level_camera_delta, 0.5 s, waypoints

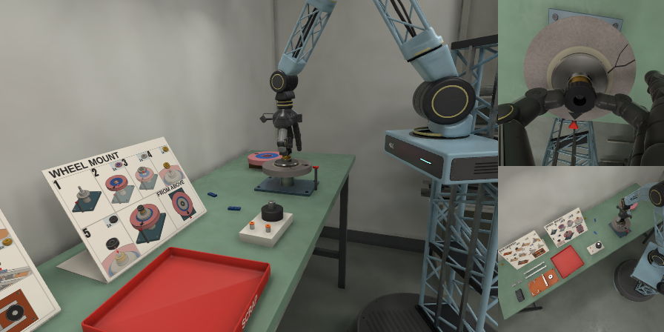R 135 291 1203, 1 100 0, 35 -1 94, 36, tips 0 -32 160, 30 98 175, 0 27 159, -30 98 176. Camera 439, -2 27 96, 100 6 0

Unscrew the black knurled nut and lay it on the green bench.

R497499498498385500485t500516491i500497501m500476490r500497500
